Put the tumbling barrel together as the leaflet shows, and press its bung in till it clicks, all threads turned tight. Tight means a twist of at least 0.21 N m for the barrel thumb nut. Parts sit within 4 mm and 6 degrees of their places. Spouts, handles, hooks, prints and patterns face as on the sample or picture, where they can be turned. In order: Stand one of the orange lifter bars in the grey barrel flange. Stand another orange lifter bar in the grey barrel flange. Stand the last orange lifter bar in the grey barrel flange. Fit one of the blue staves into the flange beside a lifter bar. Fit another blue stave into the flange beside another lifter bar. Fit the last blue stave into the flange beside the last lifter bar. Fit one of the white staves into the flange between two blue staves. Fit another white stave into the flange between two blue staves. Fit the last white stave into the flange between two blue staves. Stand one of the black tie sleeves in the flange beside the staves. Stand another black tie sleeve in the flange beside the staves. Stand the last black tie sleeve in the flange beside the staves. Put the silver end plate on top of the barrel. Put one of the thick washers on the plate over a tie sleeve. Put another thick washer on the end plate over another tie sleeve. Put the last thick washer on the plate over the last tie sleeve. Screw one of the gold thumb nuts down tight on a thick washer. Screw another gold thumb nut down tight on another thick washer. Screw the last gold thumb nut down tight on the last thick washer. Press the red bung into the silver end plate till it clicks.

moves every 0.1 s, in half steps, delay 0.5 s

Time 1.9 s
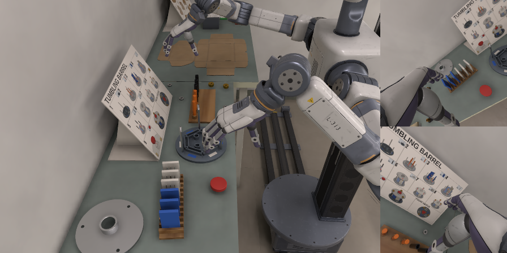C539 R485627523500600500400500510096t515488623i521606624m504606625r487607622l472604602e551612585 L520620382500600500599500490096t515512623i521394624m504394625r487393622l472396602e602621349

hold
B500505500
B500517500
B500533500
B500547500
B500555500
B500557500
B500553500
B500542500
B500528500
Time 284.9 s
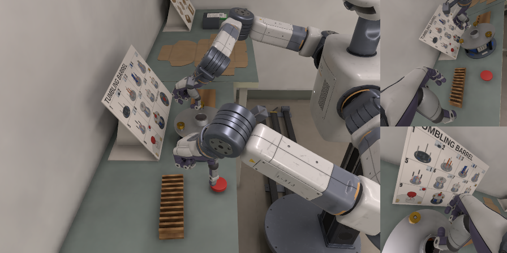C539 R492647467499600500418499557020t517522606i517571607m506543574r490541565l479539559e543599531 L500630370500600500563499422070t515495624i523411626m506411626r490459566l478461559e582610318

R549468602498482499500 L518548541e504504498
R551468601500484500500 L518546541e504500498
R549466600501484498500 L516546540
R549468600501482498500 L516548540
R548468601501482498500 L516548540
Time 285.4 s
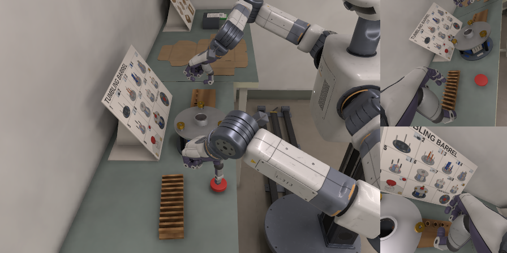C539 R504639492500600500410500544020t517522606i517571607m506543574r490541565l479539559e558596559 L504641380501600500563499422070t515495624i523411626m506411626r490459566l478461559e584613318

R548468601500482500500 L516548540
R548468601500484500500 L514548539
R549468600500484500500 L514548539
R548470598501484498500 L514548536
R544470593501484498500 L514544533
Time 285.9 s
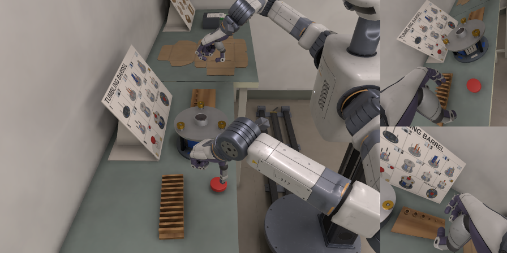C539 R515632514500600500405500531020t517522606i517571607m506543574r490541565l479539559e576599577 L508652389501600500563499422070t515495624i523411626m506411626r490459566l478461559e584613317

R538474579501486498500 L511542530
R530480560500488500500 L511540528
R519488540 L509536521
R511492525500496500500 L505532515
R507496514 L502524510
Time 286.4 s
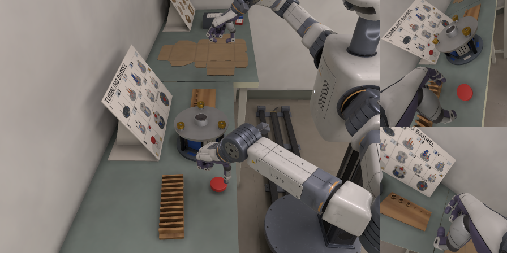C539 R528623541500600500401500516020t517522606i517571607m506543574r490541565l479539559e605609592 L511665399501600500563499422070t515495624i523411626m506411626r490459566l478461559e580615319

R505496510 L504522508
R502498507 L502514504
R500498503
R500500500500498500500
hold
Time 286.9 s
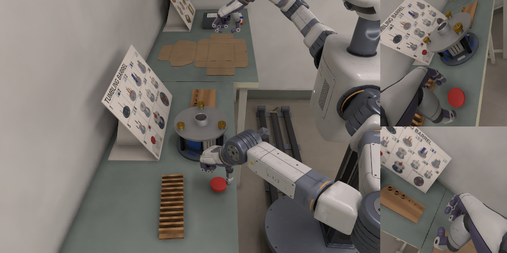C539 R533620551500600500401500510020t517522606i517571607m506543574r490541565l479539559e614613594 L513672404501600500563500422070t515495624i523411626m506411626r490459566l478461559e578616320

hold
hold
hold
hold
hold
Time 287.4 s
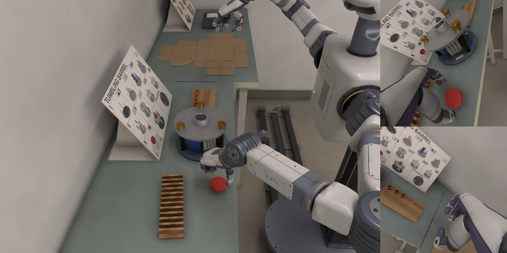C539 R533620552500600500400500510020t517522606i517571607m506543574r490541565l479539559e615613594 L514675404500600500563500422070t515495624i523411626m506411626r490459566l478461559e577616320

R502498501
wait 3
L502514501e500496500
Re500496500 L500530503e495498503
L500538503
R498500499 L499538502t500495500i500504500m500505500
L500534500
L500524500i500504500
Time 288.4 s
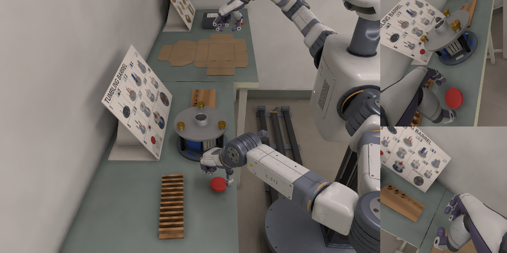C539 R534620552500600500400500509020t517522606i517571607m506543574r490541565l479539559e615613594 L514675404500600500563500422070t515495624i523411626m506411626r490459566l478461559e577616320

L500512500t500496500i500504500m500505500
Lt500496500i500504500m500506500
Lt500496500i500504500
Lt500496500i500505500m500506499
Lt500496500i500505500m500506499
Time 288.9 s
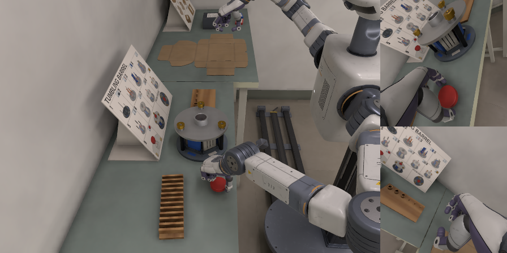C539 R533620552500600500400500509020t517522606i517571607m506543574r490541565l479539559e615613594 L514683405501600500563499422062t515491624i523414626m506415626r490459566l478461559e575617321

Lt500496500i500505500m500506500
Lt500501500i500505500m501500500
Li500505500m500499500
Lt500492499i500503499m500505498
Lt502473495i499510498m499513496r500500498l501500498
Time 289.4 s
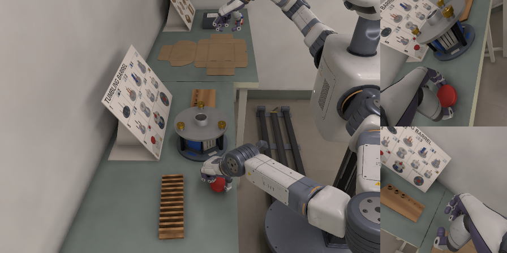C539 R533620552500600500400500509020t517522606i517571607m506543574r490541565l479539559e615613594 L514684405500600500563500422050t515487625i523421626m506422626r490459566l478461559e575617321

Lt503459488i498517496m499520494r500500497
L500490500t504457486i498520495m499520493l501499497
L500470500t504457485i498522494m500522492r500500497
L499444507t503458486r500500497l501500498
L497420519m500523492l500500498
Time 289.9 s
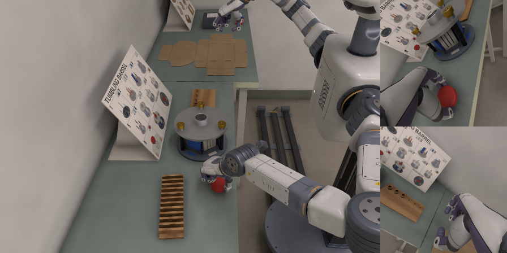C539 R533620552500600500400500509020t517522606i517571607m506543574r490541565l479539559e615613594 L514684405500600500563500422047t515487624i524425625m506425625r490459566l478461559e575617321

L493408536r500500497l500500498e477466515
L487408555e458454527
L483418572r500499497l500499498
L481430587
L479442595
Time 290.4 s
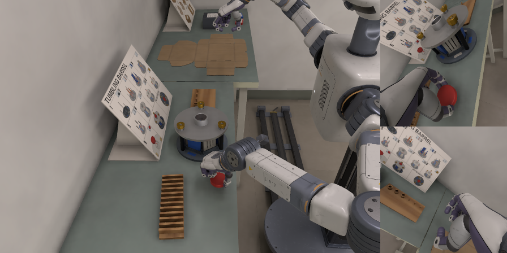C539 R533620552500600500400500509020t517522606i517571607m506543574r490541565l479539559e615613594 L513677405500600500563500422044t516484624i524425625m507425625r490459561l479460555e576616320

L480454601r500499498l500499498
L478460602e430452579
L479464605e436450585
L479466605
L478470602
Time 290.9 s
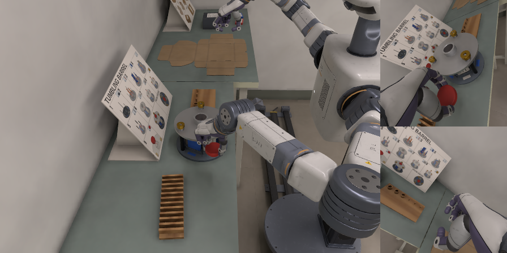C539 R533620552500600500400500509020t517522606i517571607m506543574r490541565l479539559e615613594 L510657421500600500563499422044t515484624i524425625m506425625r490459558l479459553e565606328

L480482588
L486500566
L492516540
L497522516
L499518502
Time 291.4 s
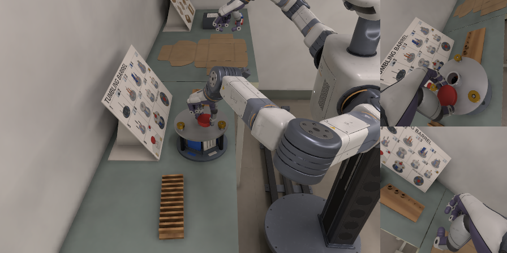C539 R533620552500600500400500509020t517522606i517571607m506543574r490541565l479539559e615613594 L505648447501600499563499422044t515484624i524425625m506425625r490458556l478458551e548595347

hold
L501504498502498501500
hold
L500500500
L500500500t504454482i497524493m499524491r499499500
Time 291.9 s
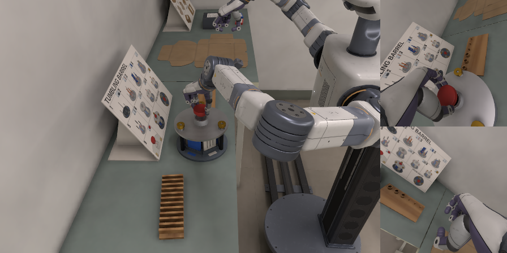C539 R533620552500600500400500509020t517522606i517571607m506543574r490541565l479539559e615613594 L502649459501600500563499422044t515484624i524425625m506425625r490458556l478458551e540593360

L500508500t505451481i497525493m499525491
L500516500t505451480i497526493e498500506
L500522500m499526490
L499520502
L500520500
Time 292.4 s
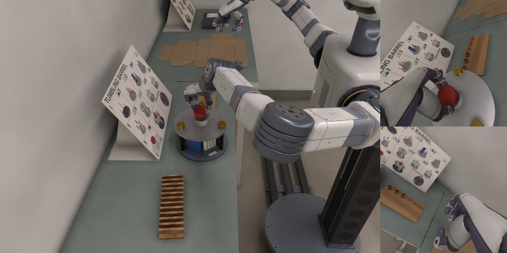C539 R533620552500600500400500509020t517522606i517571607m506543574r490541565l479539559e615613594 L502650459500600500564500423044t515484624i524425625m506425625r490458556l478458551e540594360

L500516500
L500512500
L500516500
L500522500
L500526500
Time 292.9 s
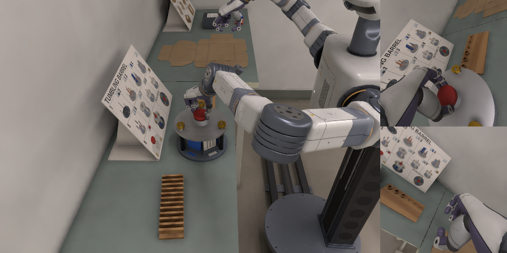C539 R533620552500600500400500509020t517522606i517571607m506543574r490541565l479539559e615613594 L502654459500600500564500423044t516484624i523425625m505425625r490457556l478458551e540595360

L500530500
L500534500
L500536500
L500540500
hold
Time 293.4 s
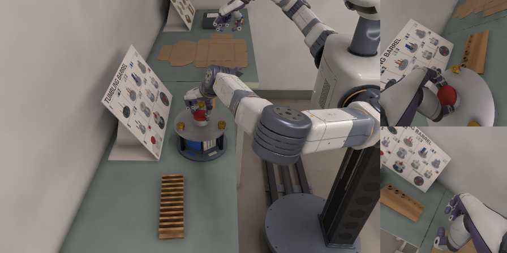C539 R534620552500600500400500509020t517522606i517571607m506543574r490541565l479539559e615613594 L502655459499600501564501423044t515484624i523425625m505425625r490457556l478458551e539596360

L498540499
hold
hold
L500532497
L500524497
L500516500
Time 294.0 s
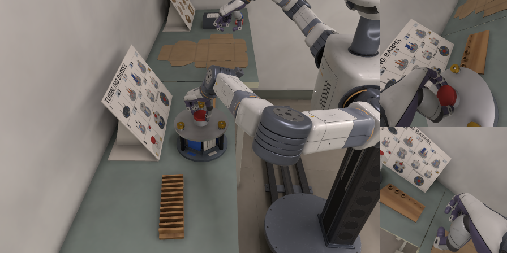C539 R534620552499600500400499509020t517522606i517571607m506543574r490541565l479539559e615613594 L502655459499600501564502423044t515485624i523426625m505426625r490457556l478458551e539596360

L500508500
L500502500
L500496500e503492500
L501494498
hold
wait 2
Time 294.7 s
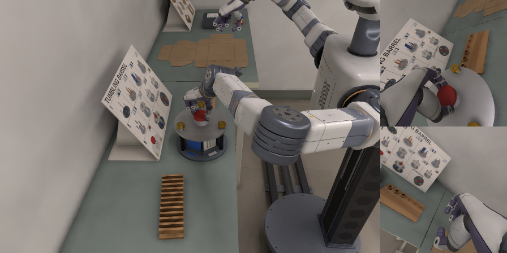C539 R534620552500600500400500509020t517522606i517571607m506543574r490541565l479539559e615613594 L502655459500600500564500423044t515484624i523426625m505426625r490457556l478458551e539596360

L500496500500500500500t502473494i499513497m500513496
Lt500501500i500501500m500501500
Lt500502500i500498500m500498500
Lt500504500i500496500m500496500
Lt500509499i500490499m500490499r500501502l500501501
Li500489500m501489500r500502504l501503503
Lt499504500i500495500m501494500r500501503l501502505
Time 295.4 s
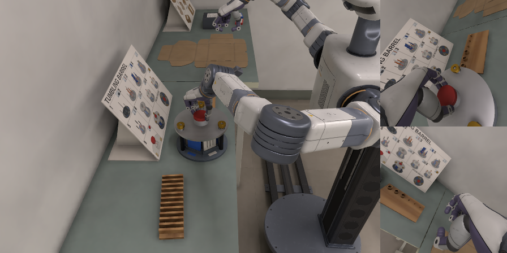C539 R533620552500600500400500509020t517522606i517571607m506543574r490541565l479539559e615613594 L502655459500600500564500423044t516484624i523425626m505425625r490457556l478458551e539595360

Lt499499500m501499500r500501506
L500492500t500499501i501500500m501500500
L501474498i500499500r500501505l500499503
L502456488l500500503
L503448469t500499500r500500502l500500502
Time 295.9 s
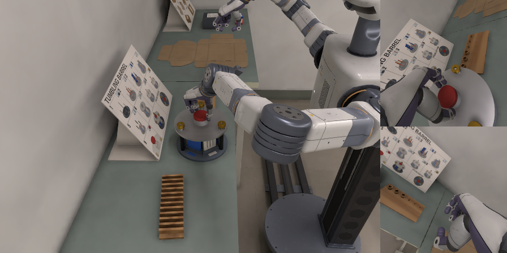C539 R533620552500600500400500509020t517522606i517571607m506543574r490541565l479539559e615613594 L502654459500600500564500423062t516493624i524416625m505416625r490458558l478460552e540595360

L504446443l500500502
L505446417e547492432
L506448403l501500501
L506452397
L507456399
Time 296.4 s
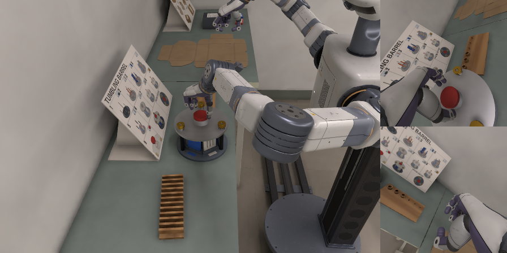C539 R533620552500600500400500509020t517522606i517571607m506543574r490541565l479539559e615613594 L502650458500600500564500423065t515493624i524414626m507414625r490460565l478460558e540593360

L506458403
L506464413e551512449
L505470426e544508461
L502476442
L501484462
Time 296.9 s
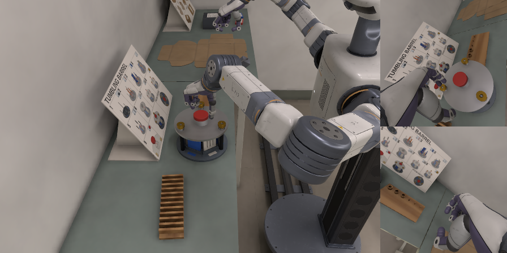C539 R534620552500600500400500509020t517522606i517571607m506543574r490541565l479539559e615613594 L504636436500600500564500423064t515492624i524414626m507414625r490460566l479461559e555594340

L500492479
L499498492
hold
hold
hold
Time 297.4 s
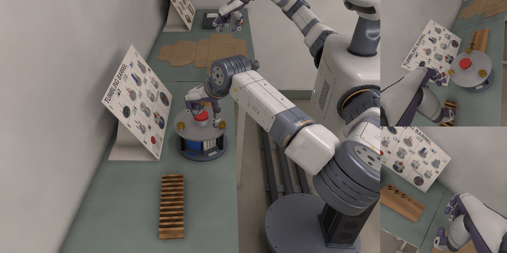C539 R534620552500600500400500509020t517522606i517571607m506543574r490541565l479539559e615613594 L505628417500600500564500423064t515492624i523414626m507414625r490460566l479461559e564597331

hold
hold
hold
hold
hold
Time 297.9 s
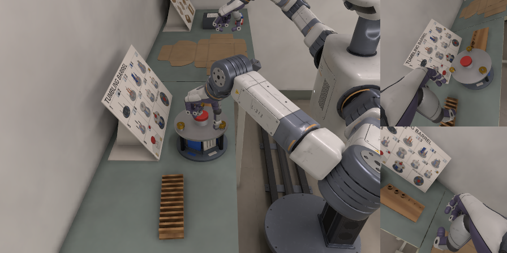C539 R533620552500600500400500509020t517522606i517571607m506543574r490541565l479539559e615613594 L505627416500600500564500423064t515492624i523414626m507414625r490460566l479461559e565597330

hold
hold
hold
hold
hold
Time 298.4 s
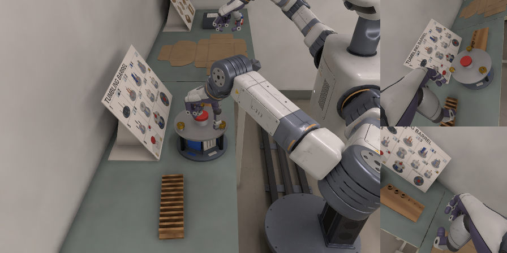C539 R533620552500600500400500509020t517522606i517571607m506543574r490541565l479539559e615613594 L505627416500600500564500423064t515492624i523414626m507414625r490460566l479461559e565597330

done
